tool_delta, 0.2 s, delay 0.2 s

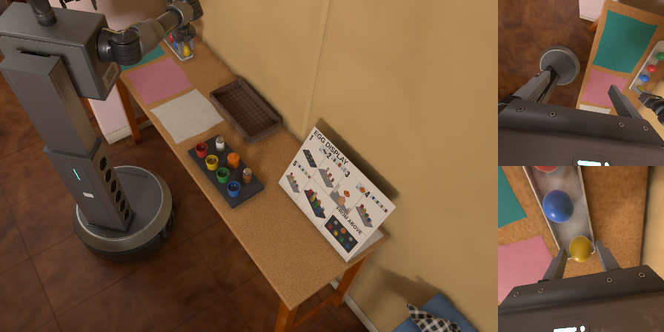R -310 1444 1753, 0 100 0, 85 0 53, 54. L -721 1136 1626, 0 100 0, 83 0 56, 110. Camera 1486, 1 82 58, 100 -1 0

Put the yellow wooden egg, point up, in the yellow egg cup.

R499500500500500500495 L500500500500500500500
